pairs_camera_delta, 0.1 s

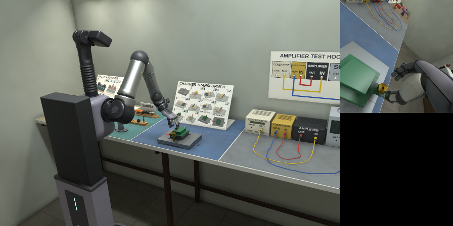R 21 81 1633, 12 91 40, 72 20 -67, 34, tips 12 15 105, 20 62 105, 6 63 106, -9 33 55. Base. Camera 766, -6 -94 -35

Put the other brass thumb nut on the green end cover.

position x=-2 y=-17 z=-6 rotation rx=+2.0 ry=-8.1 rz=-7.6 grip=-1 thumb thumb_x=+0 thumb_y=+0 thumb_z=+0 index index_x=+0 index_y=-1 index_z=+0 middle middle_x=+0 middle_y=+0 middle_z=+0 ring ring_x=+0 ring_y=+0 ring_z=-1 | base forward=+0 left=+0 turn_left=+0.0
